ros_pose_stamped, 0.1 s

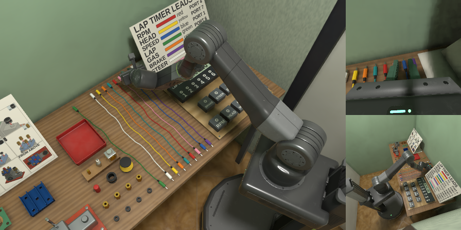R 826 -153 53, 72 -40 -56, -49 -87 0, 23. Base. Camera 235 557 1042, 24 -50 -83, -89 -45 1
pose: {position: {x: 0.8262, y: -0.1530, z: 0.0530}, orientation: {x: 0.855, y: -0.221, z: 0.453, w: 0.119}}
gripper: {position: 0.0231}
base: {forward: 0.0000, left: 0.0000, turn_left: 0.000}

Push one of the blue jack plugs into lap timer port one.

pose: {position: {x: 0.8261, y: -0.1558, z: 0.0514}, orientation: {x: 0.854, y: -0.224, z: 0.453, w: 0.120}}
base: {forward: 0.0000, left: 0.0002, turn_left: 0.000}
